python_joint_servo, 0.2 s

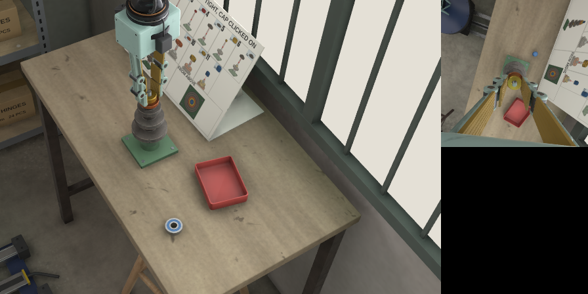R joints 18 41 90 0 48 60, 833 -259 211, 0 0 -100, 98 21 0, 34. Torso joints 161. Camera 309 -1225 1379, 39 49 -78, 84 -54 7
arm.servo_j([0.311, 0.720, 1.577, -0.004, 0.844, 1.046])
arm.gripper.move(0.034)
torso.move(0.161)

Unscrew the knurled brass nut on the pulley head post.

arm.servo_j([0.311, 0.720, 1.577, -0.003, 0.843, 0.697])
arm.gripper.move(0.000)
